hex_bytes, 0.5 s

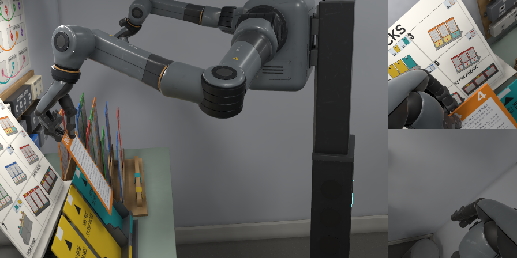R -295 332 2141, 0 100 0, -75 0 66, 96, tips 17 -13 122, 29 106 123, 6 107 125, -18 107 121. L -309 362 1229, 32 95 3, 95 -32 2, 0, tips 16 -40 123, 24 -54 124, 6 -52 125, -14 -43 56. Base. Camera 689, -1 28 96, 100 4 0

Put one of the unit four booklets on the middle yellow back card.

8008008008008008000008008008008008008008008008008008008004D271497D77E8217B8FFF800800800800800800800800800800800800800800800
